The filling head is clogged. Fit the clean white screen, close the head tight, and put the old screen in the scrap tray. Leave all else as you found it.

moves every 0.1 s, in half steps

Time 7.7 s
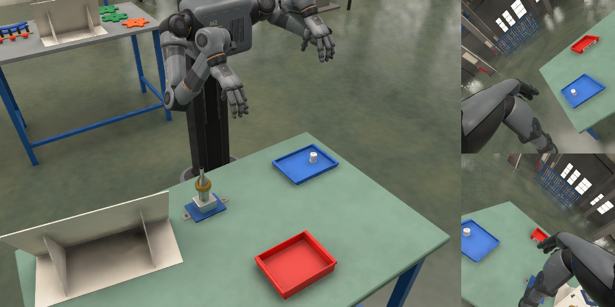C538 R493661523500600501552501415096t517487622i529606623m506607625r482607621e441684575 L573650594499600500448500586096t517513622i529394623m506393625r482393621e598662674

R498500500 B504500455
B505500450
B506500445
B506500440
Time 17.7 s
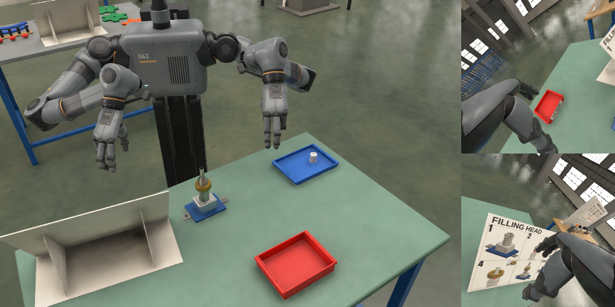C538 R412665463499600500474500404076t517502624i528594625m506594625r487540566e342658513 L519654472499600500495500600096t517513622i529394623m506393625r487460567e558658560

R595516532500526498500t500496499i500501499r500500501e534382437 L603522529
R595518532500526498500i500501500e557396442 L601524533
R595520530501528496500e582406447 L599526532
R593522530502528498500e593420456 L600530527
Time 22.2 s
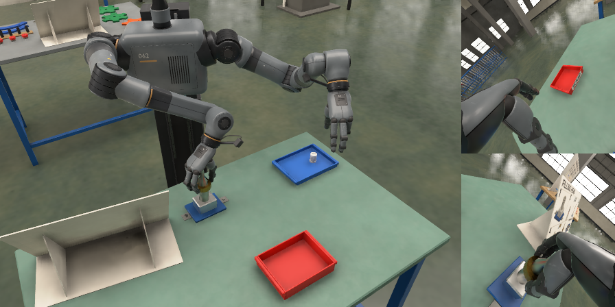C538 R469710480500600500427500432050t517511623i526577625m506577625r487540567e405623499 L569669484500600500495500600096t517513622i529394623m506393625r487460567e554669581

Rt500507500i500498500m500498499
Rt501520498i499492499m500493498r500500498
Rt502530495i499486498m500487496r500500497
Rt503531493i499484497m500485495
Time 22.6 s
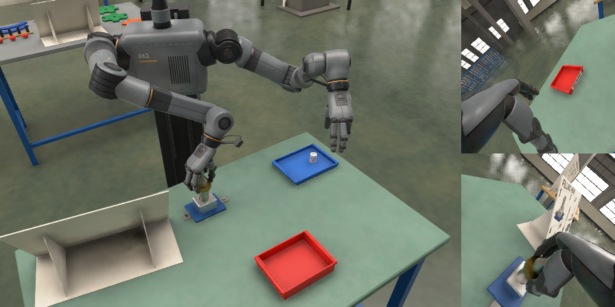C538 R469710480500600500427500432046t516514624i526577625m506576624r487540564e405623499 L569669484500600500495500600096t517513622i529394623m506393625r487460567e554669581

Rt503532492i499482496m500483494r500500497
R500500500500498500500m500483495r500500497
R500498500500496500500r500500497
R500498500500490500500r500500497
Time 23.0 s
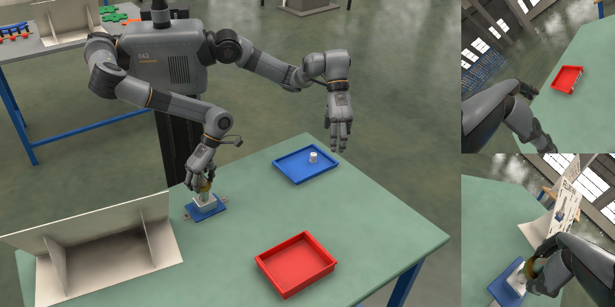C538 R469710480500600500429500430045t517515624i526576625m506575624r487540561e405623499 L569669484500600500495500600096t517513622i529394623m506393625r487460567e554669581

R500500500500482500500
R500498500500470500500r500501497
R500498500500456500500
R502500498500440500500e467472494
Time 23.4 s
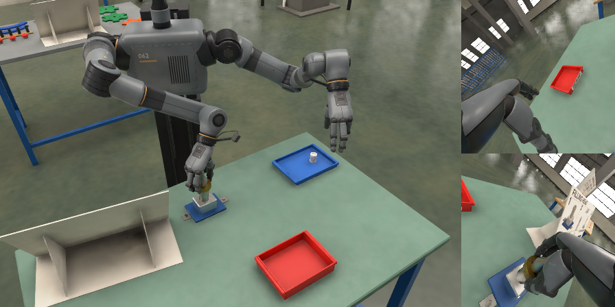C538 R468710481500600500444500417045t520515624i526576625m506575624r487541558e401621498 L569669484500600500495500600096t517513622i529394623m506393625r487460567e554669581

R502498498500424500500t498532492r500501499
R502498500500408500500e439462494
R500500500500396500500
R498500500500392500500e423466500
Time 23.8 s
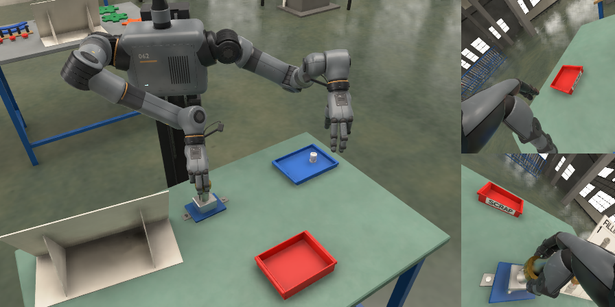C538 R469710480500600500517500402045t516514623i526576624m506575625r487542557e389614496 L569669484500600500495500600096t517513622i529394623m506393625r487460567e554669581

R498498500500390500500
R498498500502390500500e432478507
R496500501502390500500
R496500501500390500500
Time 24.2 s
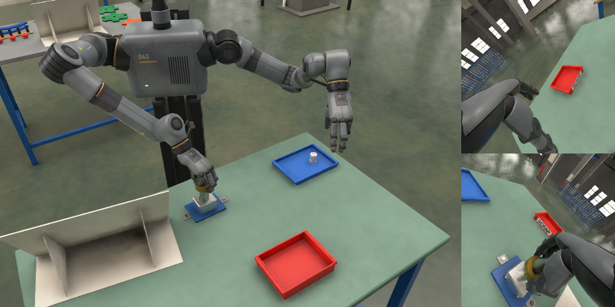C538 R469710481500600500585500447045t516515623i526576624m506575625r487542557e376609498 L569669484500600500495500600096t517513622i529394623m506393625r487460567e554670581

R498498498500392500500
R498498498502392500500
R498498498502390500500e567480505
R498498496500390500500
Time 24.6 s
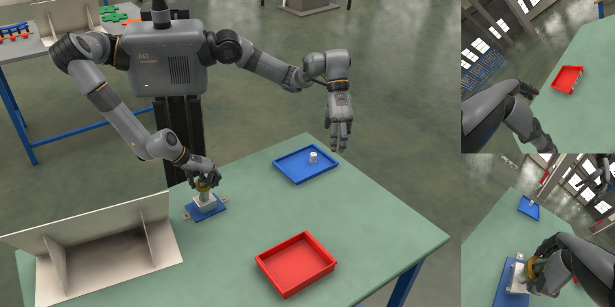C538 R469710481501600499596500527045t515515623i526576624m506576625r487542557e384603499 L569669484500600500495500600096t517513622i529394623m506393625r487460567e554670581

R499498496500392502500e564532496
R500498498500392502500t504532493r500501499e553564489
R499498496500392502500e551582489
R499498496500392502500e558590496
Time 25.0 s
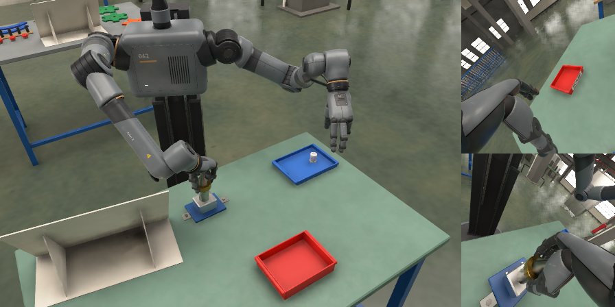C538 R469710481501600500554500584045t516515624i526576624m506576625r486543556e396615497 L569669484500600500495500600096t517513622i529394623m506393625r487460567e554669581

R499498496500392502500e566590508
R499500496498392502500
R499500496498392502500
R501498496498390502500e577540534
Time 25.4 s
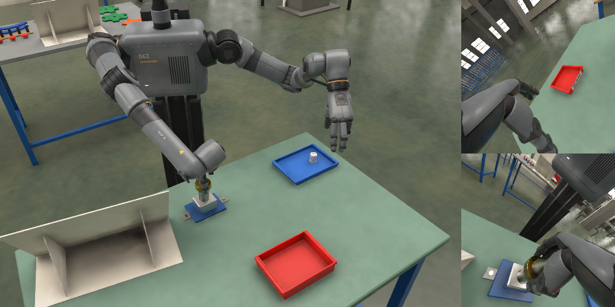C538 R468710481500600500465500594045t516515624i526576624m506576625r486543556e412629501 L569669485500600500495500600096t517513622i529394623m506393625r487460567e554670581

R502498498498390502500e554532529 Le500498500
R500500498500392500500e535510520
R500500498500392500500e517496508
R500500500498392502500t505532492e500488498
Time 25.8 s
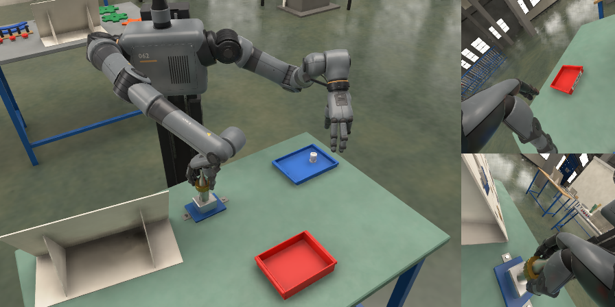C538 R468710481500600501407500538045t516514624i526576624m506575625r486543556e420632505 L569669484500600500495500600096t517513622i529394623m506393625r487460567e554669581

R502500500498392502500e482482488 Le500504498
R502498498498392500500
R502498498500392500500
R500500498500390500500
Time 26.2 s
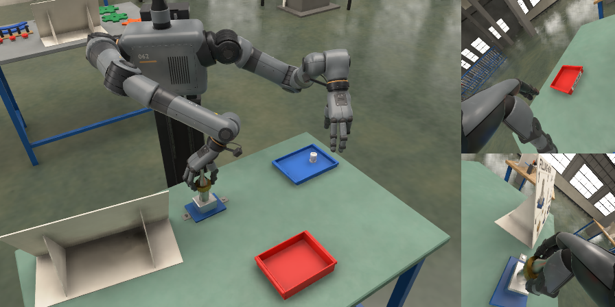C538 R469710480500600500409500458045t517514624i526576624m506575625r486543556e415624503 L569669484500600500495500600096t517513622i529394623m506393625r487460567e554670581

R500500500500394500500
R500498500500408502500
R500498500500426502500
R500500500500458500500
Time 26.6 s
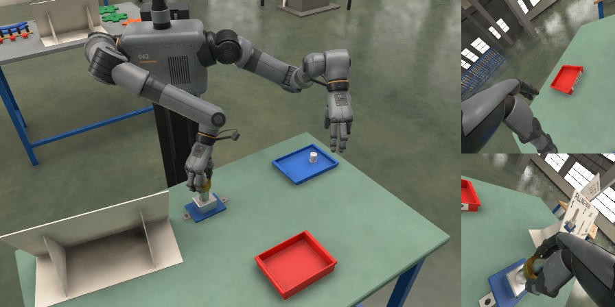C538 R469710480500600500453500412045t518514624i526576624m506575625r486543556e407613501 L569669484500600500495500600096t517513622i529394623m506393625r487460567e554670581

R500500502500486500500
hold
hold
R500500500500504500500t500517498i499491499m500492498
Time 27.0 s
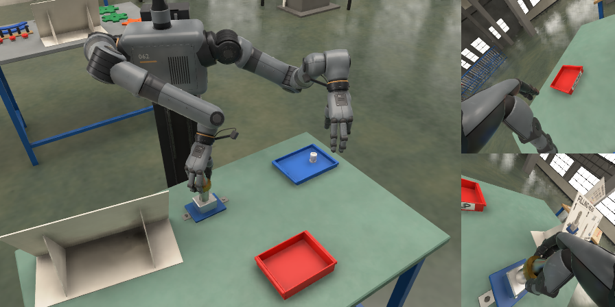C538 R469710480500600500455500411045t518514624i526576624m506575625r486543556e406612501 L569669484500600500495500600096t517513622i529394623m506393625r487460567e554670581

R500500500500506500500t501500500i500499500m500499500
R500500500500510500500t500499500i500501500m500501500
R500500502500518500500t501499500i500502500m500501500
R500500502500534500500t501499500i500502500m500502500
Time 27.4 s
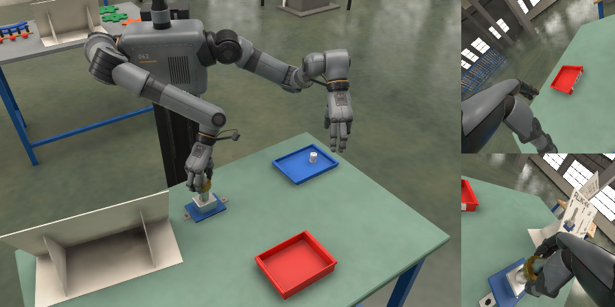C538 R469710480500600501445500417050t517512624i526578625m506577625r486543556e408613501 L569669484500600500495500600096t517513622i529394623m506393625r487460567e554670581

R500500500500552498500t501498500i500502500m500502500
R500500500498576498500t500493500i501508500m500509500r500499504
R500500500500596500500i501508500m500510500r500497506
R500500500500604500500t499496500m500507500r500498507
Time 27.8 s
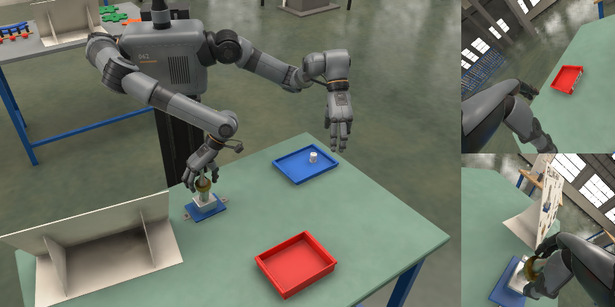C538 R469710480500600500407500464064t518505624i527586625m506586625r487541561e414622502 L569669484500600500495500600096t517513622i529394623m506393625r487460567e554670581

R500500500500606500500t499500500r500499506
R500500500500606500500r500500504
R498500500500604500500r500500503
R498502500500604498500
